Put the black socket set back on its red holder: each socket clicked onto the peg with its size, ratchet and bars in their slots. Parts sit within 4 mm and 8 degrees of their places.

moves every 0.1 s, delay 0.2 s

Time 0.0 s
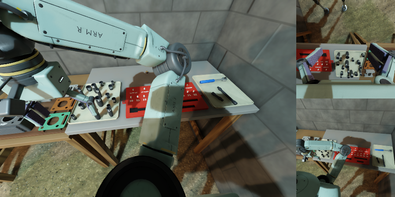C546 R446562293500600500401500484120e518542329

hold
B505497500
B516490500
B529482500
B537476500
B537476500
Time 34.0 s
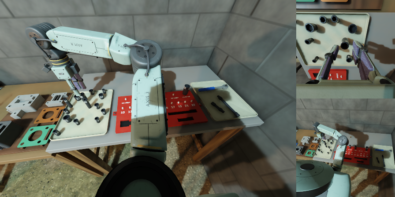C546 R412591353500600500487500599041e499541332

R500522499
R500519500
R500514500
R500507499
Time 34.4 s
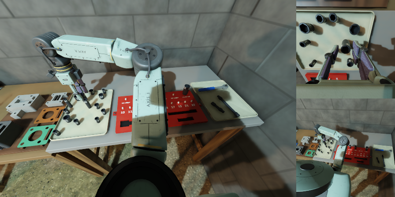C546 R412599352500600500486500599041e500545333

hold
hold
hold
hold
R500500500500500500460
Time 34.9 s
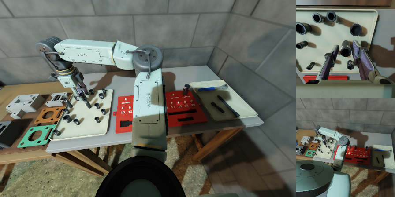C546 R412601352500600500487500599041e500545333

hold
hold
hold
hold
hold
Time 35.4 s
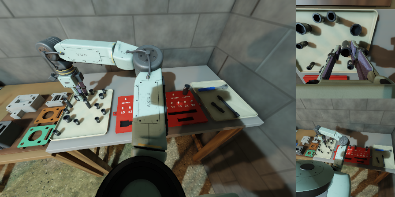C546 R412601352500600500487500599026e500545333

hold
hold
R500496501
R500489501
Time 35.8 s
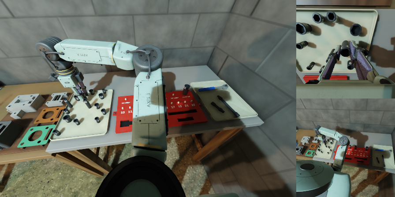C546 R412601352500600500487500599025e500545333

R505478500
R514467501
R530466503e524497497
R547477504e541504497
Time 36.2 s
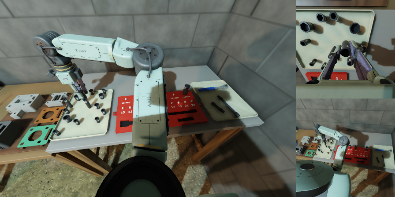C546 R413595352500600500486500599025e500543332

R559489506e551504493
R563492506
R563493505
R564494506
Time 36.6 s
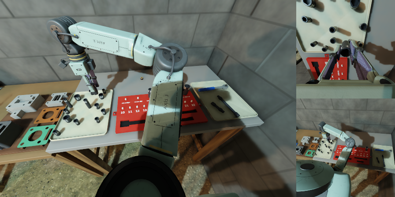C546 R434586354499600500487500599025e516543330

R562494506e547501477
R563494506e545498473
R563493505e542500472
R564493505
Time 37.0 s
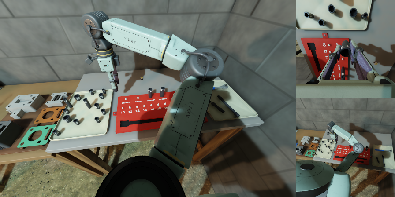C546 R464583357499600500486500599025e543543319

R562494505
R562494506
R562494506
R562494506e525500470
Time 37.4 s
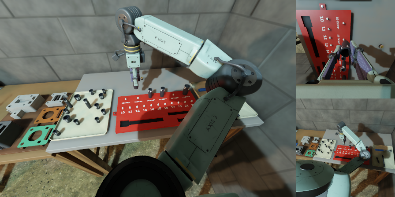C546 R491580359499600500486500599025e559546306

R562494506e521497470
R562493506e517490467
R561498506e515492470
R558507505e515503476
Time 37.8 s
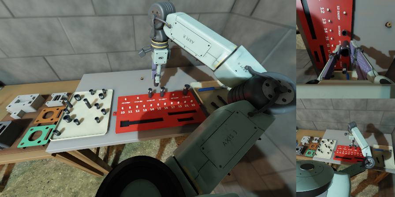C546 R518577362499600500486500599025e569545293

R547522504
R529537503
R510538501
R501529500
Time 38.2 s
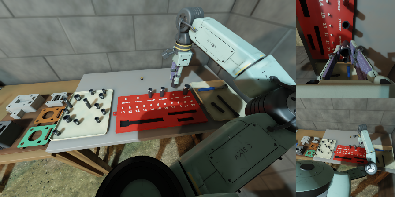C546 R536583364499600500487500599025e574548287

R500515500
R500507500
hold
hold
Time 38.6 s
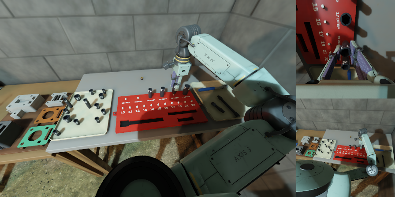C546 R538594364500600500487500599025e577554285

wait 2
R500502500
R500506500
R500508500
R500508500
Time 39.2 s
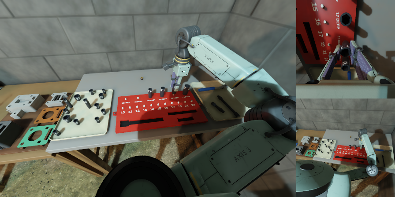C546 R538595364500600500487500599025e577554285

R500509500
R500510500
R500509500
hold
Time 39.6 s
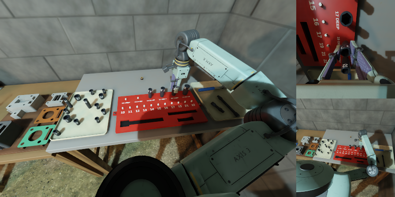C546 R538598364500600500486500599025e577556285

hold
R500501500
R500498500
hold
hold
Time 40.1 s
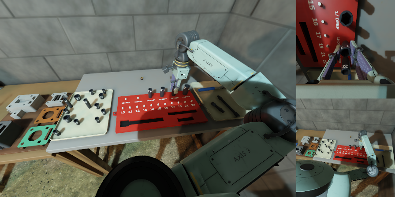C546 R538598364500600500487500599025e578556285

R500498500500500500514
R500498500500500500513
hold
hold
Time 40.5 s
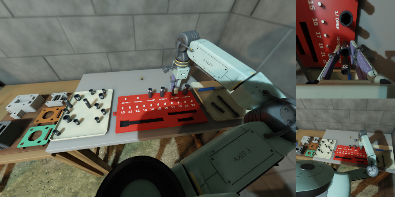C546 R538598364500600500487500599026e577556285

hold
hold
R500496500
R500490500
R496479499
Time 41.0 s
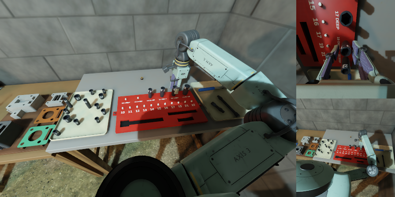C546 R538598364500600500487500599038e577556285

R490467498
R476467496
R458477493
R446490490
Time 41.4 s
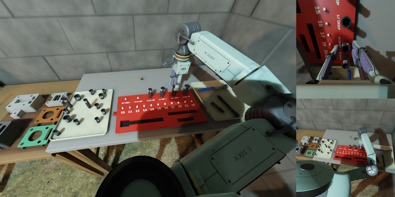C546 R535587363500600500487500599038e574550287

R439497489
R440502489
R439503489
R439503490
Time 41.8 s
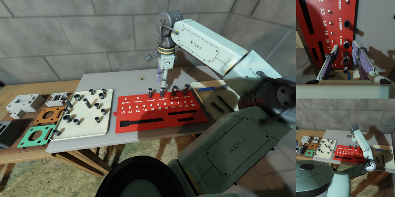C546 R512583359500600500487500599038e568545294

R439503490
R440503489
R439502489e468495529
R440502489e466503533
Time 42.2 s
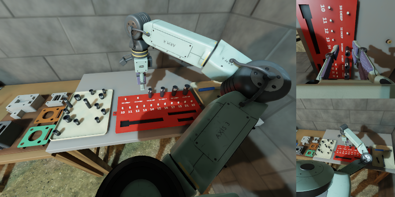C546 R489584355501600500487500599038e560541303

R439503489e462502532
R441503490
R440502489e455500527
R439502490e452508528
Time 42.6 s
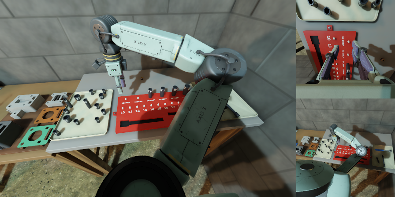C546 R460586350501600500487501599038e540539319

R440503490e450507524
R443503490
R449503491
R462507493
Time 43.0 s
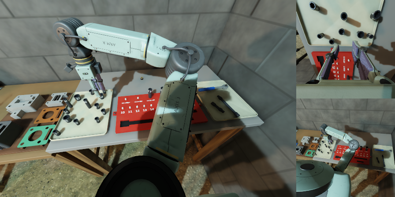C546 R434586345501600499487501599038e518541329

R480511497
R494511500
hold
R500501500
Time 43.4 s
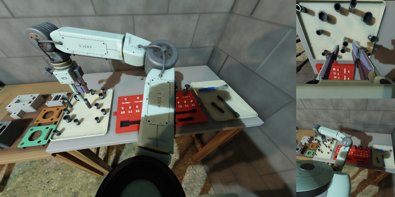C546 R421590343501600500487501599038e509542331

hold
hold
hold
R500505500
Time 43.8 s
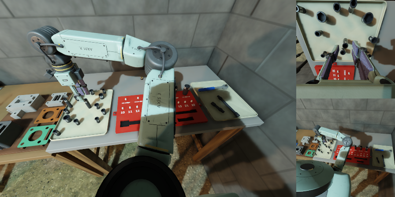C546 R421591342500600500487500599038e509542331

R500511499
R500518499
R500521499
R500519500
R500513500
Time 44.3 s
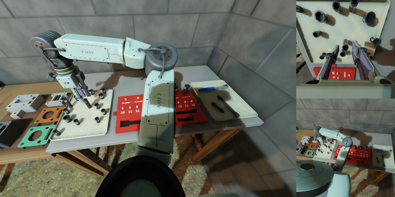C546 R420596342500600500486500599038e510545332

R500507500
hold
hold
hold
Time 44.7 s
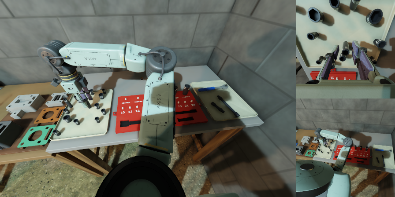C546 R420601342500600500487500599038e510547333

hold
R500500500500500500462
hold
hold
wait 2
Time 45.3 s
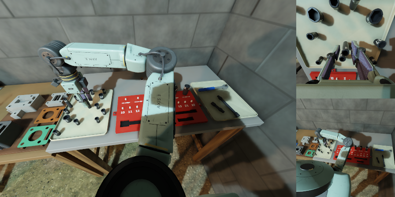C546 R420601342500600500487500599025e510547333

hold
hold
hold
hold
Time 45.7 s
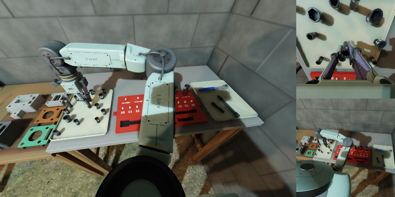C546 R420601342500600500487500599017e510547333

hold
R500496500
R500489500
R504479501
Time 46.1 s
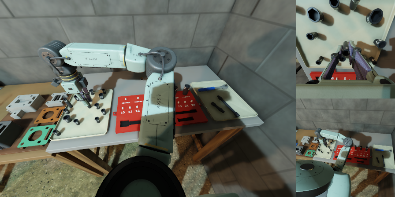C546 R420601342500600500487500599017e510546333

R513469503
R528471506
R545483510
R556494513
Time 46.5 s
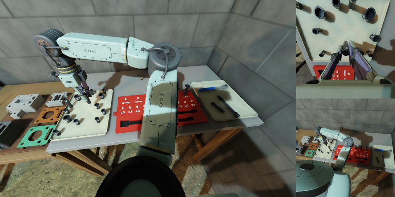C546 R426590344500600500486500599017e515542330

R559499513
R559501512
R559501513
R559501513
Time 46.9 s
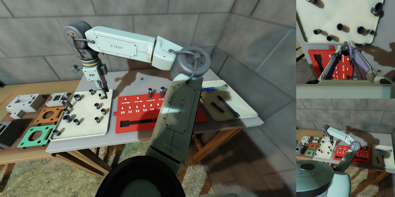C546 R451589349499600500487500599017e537544323

R560501513
R555503512
R549506511
R536510509
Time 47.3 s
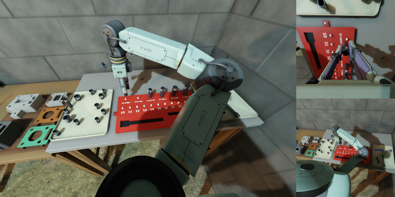C546 R476589354499600500487500599017e554549313

R517513504
R504511501
R500506500
hold
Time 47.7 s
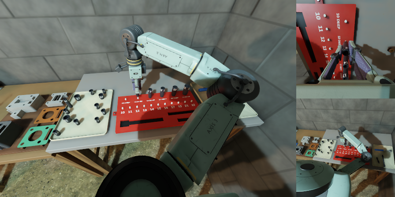C546 R486594357500600500486500599017e560553309

R500500500
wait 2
R500503500
R500507500
R500509499
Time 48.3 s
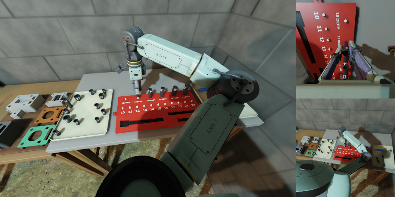C546 R486594357500600500487500599017e560553309

R500508499
R500508500
R500510500
R500509500
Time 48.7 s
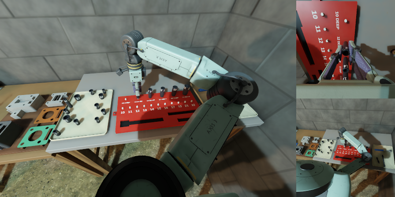C546 R486597357500600500487500599017e560554309

hold
hold
R500502500
R500499500
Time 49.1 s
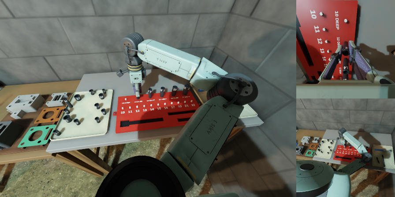C546 R486599357500600500487500599017e561555310

R500498500
hold
hold
R500498500500500500514
hold
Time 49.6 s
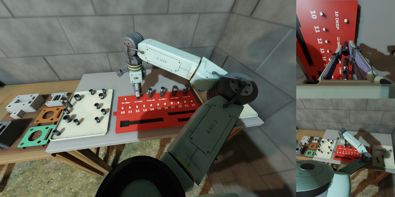C546 R486599357500600500487500599017e561555309

R500499500
hold
hold
hold
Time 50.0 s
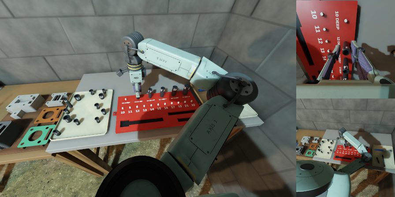C546 R486598357500600500487500599031e561555309

R500496500
R500490500
R497479500
R491467499
R476468496
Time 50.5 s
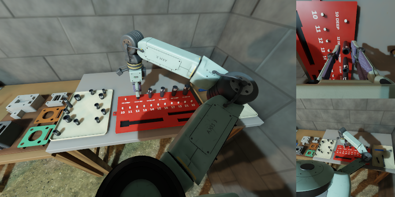C546 R486596357500600500487500599031e560554309

R457477494
R445490492
R440499491
R440502491
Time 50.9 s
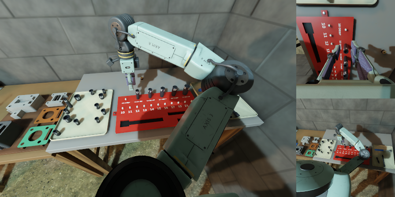C546 R472584355500600500487500599031e548545316

R439503491
R439504492
R440504492
R439503491
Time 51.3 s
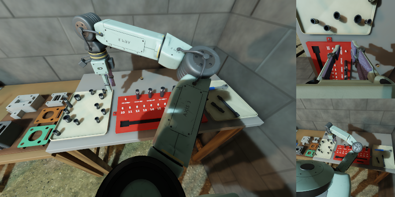C546 R447584351501600499486501599031e528541326

R440503491
R439503492
R440503492
R442504492
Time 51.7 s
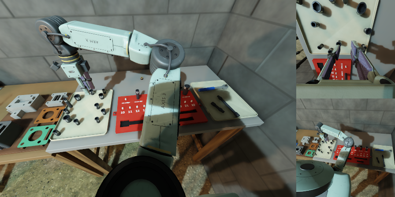C546 R424585348501600499487501599031e510540330

R447505493
R462508495
R481512498
R493511500
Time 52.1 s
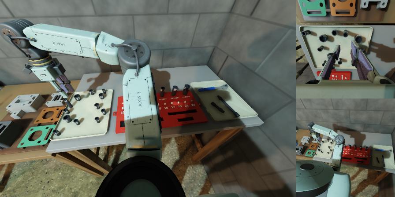C546 R397587344501600499486501599031e484541330

R499506501
hold
hold
hold
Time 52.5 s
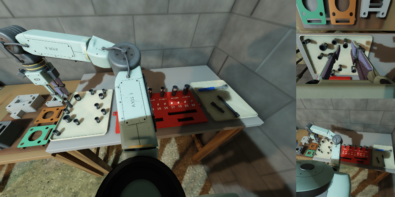C546 R394591343500600500487500599031e483543331

hold
R500505500
R501510499
R501518499
R500521500
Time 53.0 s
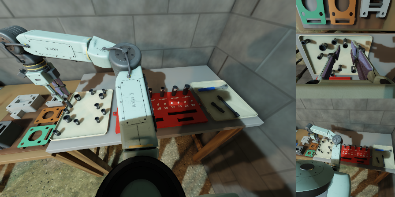C546 R394592343500600500487500599031e483544331

R500520500
R500514500
R500506500
R500502500
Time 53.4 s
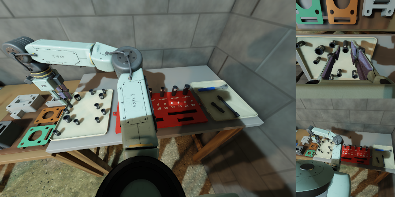C546 R394600343500600500486500599031e484547333

hold
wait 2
R500500500500500500469
hold
hold
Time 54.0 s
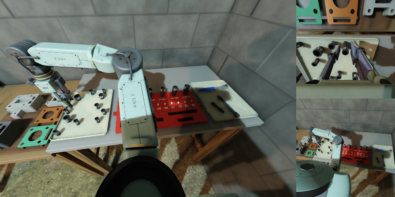C546 R394601343500600500487500599031e484547333

hold
hold
hold
hold
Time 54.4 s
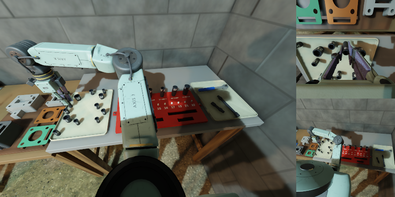C546 R394601343500600500487500599015e484547333

hold
R500496500
R500489500
R508479501
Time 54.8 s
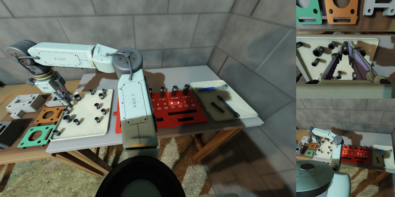C546 R394601343500600500487500599014e484547333

R522471503
R539474506
R554486508
R561497509
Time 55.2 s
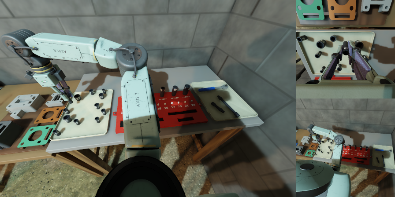C546 R401592344499600500487500599014e488544332

R563500509
R565500510
R565499510
R566499510
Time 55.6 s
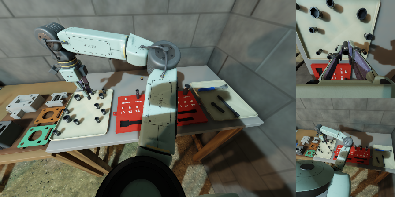C546 R430590349499600500487499599014e518542329

R566499510
R562501509
R556504508
R542508506
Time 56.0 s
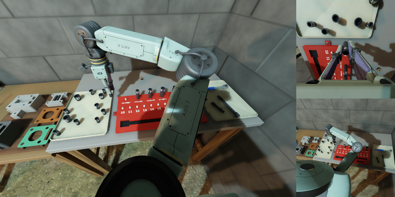C546 R454589352499600500487500599014e536544323

R522513504
R507513501
hold
hold
